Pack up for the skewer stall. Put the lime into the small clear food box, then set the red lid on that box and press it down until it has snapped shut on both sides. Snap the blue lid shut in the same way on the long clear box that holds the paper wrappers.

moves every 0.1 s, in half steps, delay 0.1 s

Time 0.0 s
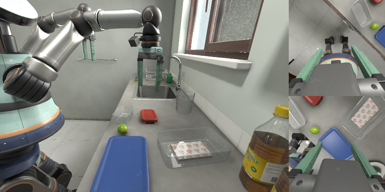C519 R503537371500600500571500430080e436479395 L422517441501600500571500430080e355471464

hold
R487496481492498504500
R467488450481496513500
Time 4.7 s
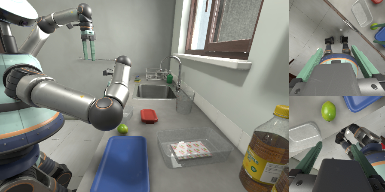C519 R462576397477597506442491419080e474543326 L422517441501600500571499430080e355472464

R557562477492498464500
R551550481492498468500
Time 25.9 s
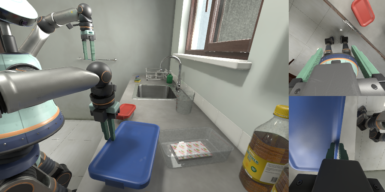C519 R475573349507598518404502528011e428522282 L422517441501600500571500430080e355471464

R584478542500538496500
R586486542500538494500
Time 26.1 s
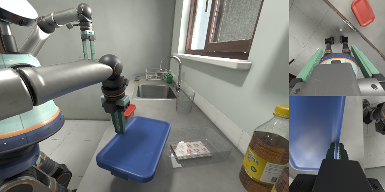C519 R484570354510598517409502542011e437522286 L422517441501600500571500430080e355471464

R586488542500538496500
R586490544500536496500
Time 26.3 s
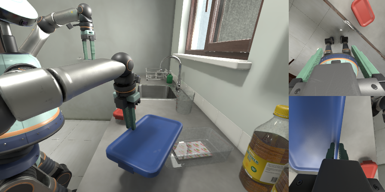C519 R494569358513598516416503554011e446523291 L422517441501600500571500430080e355471464

R588490544500536494500
R586490542500538494500
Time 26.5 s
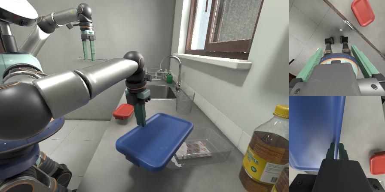C519 R503568363516598514424503565011e455527297 L422517441501600500571500430080e355471464

R586488542500538494500
R586488544498538496500
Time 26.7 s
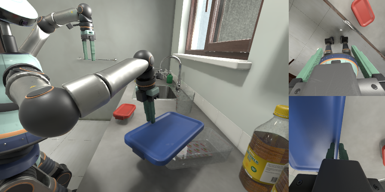C519 R513567367519597512435504576011e463530305 L422517441501600500571499430080e355471464

R586488544498536496500
R586490542498536494500e548514582
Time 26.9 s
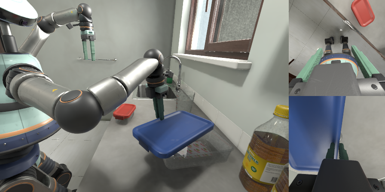C519 R522565372521598508446504584011e469534315 L422517441501600500571500430080e355471464

R586492542498538494500
R586500540498538494500
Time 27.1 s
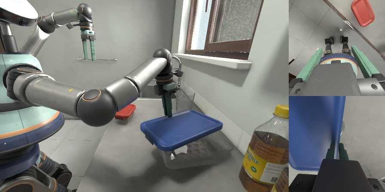C519 R531565377523597505459505591011e474534325 L422517441501600500571500430080e355471464

R580516538498536494500
R559532527498530494500
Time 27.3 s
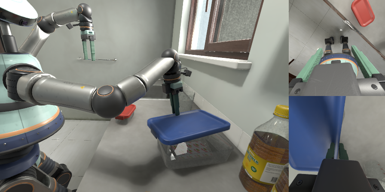C519 R540566381523597501472505596011e478535335 L422517441501600500571500430080e355471464

R537542514498522494500
R516530503
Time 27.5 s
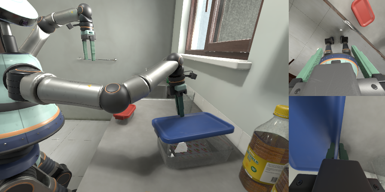C519 R544571383525597499481506598011e478536339 L422517441501600500571500430080e355471464

R506510500
hold
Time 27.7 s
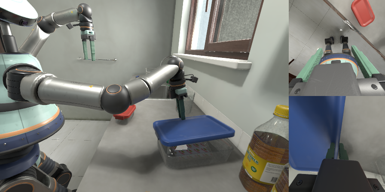C519 R545572383526597498482507598011e478536339 L422517441501600500571500430080e355471464

hold
R504506496502502498500
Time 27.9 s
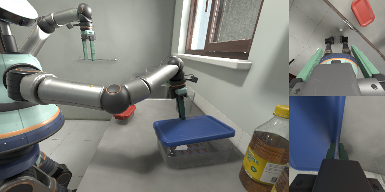C519 R545572383526597498482507598011e478536339 L422517441501600500571500430080e355471464

R506514494504502496500
R504520496
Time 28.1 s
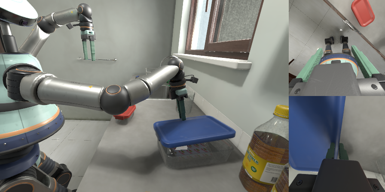C519 R545574382527596499483506598011e478537337 L422517441501600500571500430080e355471464

R504524498
R502524498500500500500
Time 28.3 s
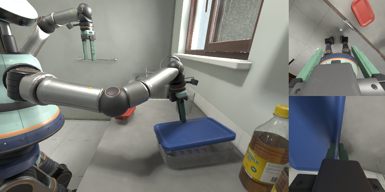C519 R546577382527596500483505598011e478538337 L422517441501600500571500430080e355471464

R502520498
R504512500
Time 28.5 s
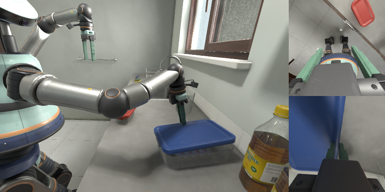C519 R546579382527596500483505598011e478539336 L422517441501600500571500430080e355471464

R508504502
R510500502
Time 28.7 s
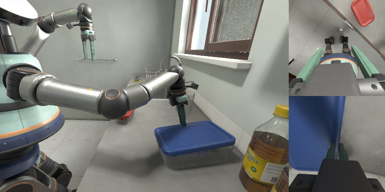C519 R547579382527596500483505598011e478539337 L422517441501600500571500430080e355471464

R508500500
R506504500498500504500
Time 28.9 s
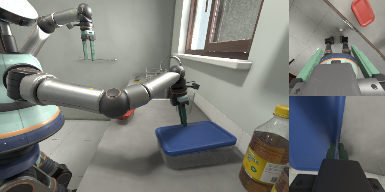C519 R548580382527596500483505598011e478539338 L422517441501600500571500430080e355471464

R506508500498500508500
R504510500498500508500
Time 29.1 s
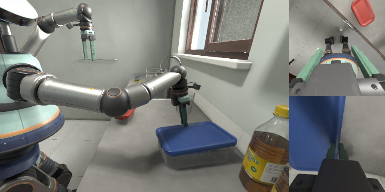C519 R548581382524597499483505598011e478538340 L422517441501600500571500430080e355471464

R504508498498500506500
R504506494498500504500
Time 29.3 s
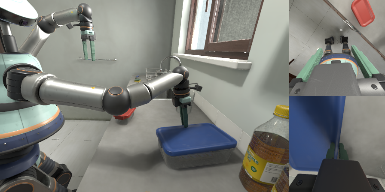C519 R549582382521598499483505598011e479538342 L422517441501600500571500430080e355471464

R502502492500498502500
R502502492504498502500
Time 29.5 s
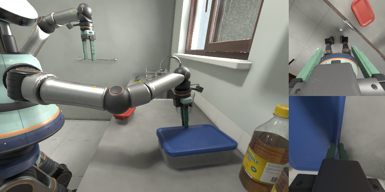C519 R549582381520598499482505598011e479538343 L422517441501600500571500430080e355471464

R502502492506500502500
R502502494506500502500
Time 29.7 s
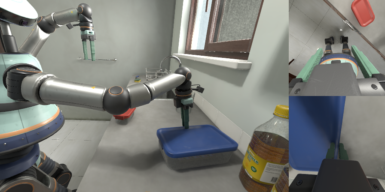C519 R549582380520598502482502598011e479538341 L422517441501600500571500430080e355471464

R500500496508500502500
R500500496
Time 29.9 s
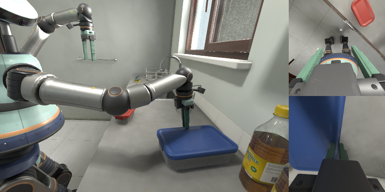C519 R549582380519598505482499598011e478539340 L422517441501600500571499430080e355471464

hold
hold
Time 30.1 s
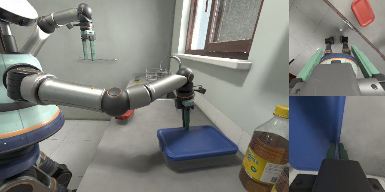C519 R549582380519598505482498598011e478539340 L422517441501600500571499430080e355471464

R500502500500502500510
R500500500500502500509
hold
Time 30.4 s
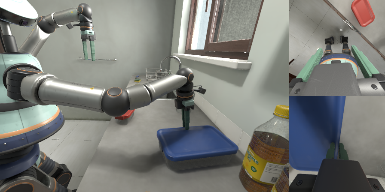C519 R549582379519598505483498598016e478539340 L422517441501600500571499430080e355471464

R500500502
R500498500
